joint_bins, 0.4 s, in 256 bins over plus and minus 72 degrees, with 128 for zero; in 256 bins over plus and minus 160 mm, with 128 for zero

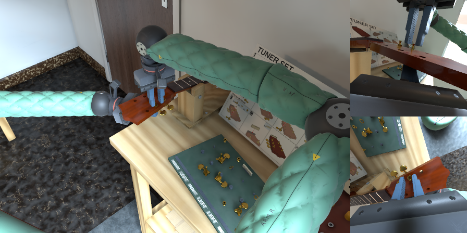R joints 114 18 -101 98 -68 84 20, 711 104 1033, 0 0 -100, -84 54 0, 20. L joints 81 60 -93 113 19 38 -118, 710 118 973, 6 -98 17, -100 -6 0, 0. Torso joints 518. Base. Camera 73 -295 1719, 62 33 -71, 46 -89 -1

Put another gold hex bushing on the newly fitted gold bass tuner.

126 141 126 134 124 129 101 46 128 128 128 128 128 128 128 0 127 128 128 128
